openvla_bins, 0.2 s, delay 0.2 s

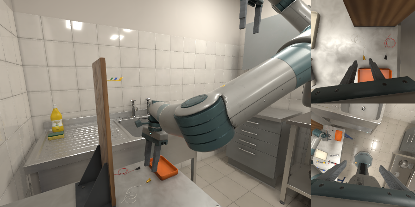R 462 -370 717, 2 98 18, 83 -11 55, 128. L -23 280 651, -12 99 6, -62 -12 77, 45. Camera 469, -2 -98 -18

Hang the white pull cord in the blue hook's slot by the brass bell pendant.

128 128 128 128 128 128 255 128 128 128 128 128 128 90
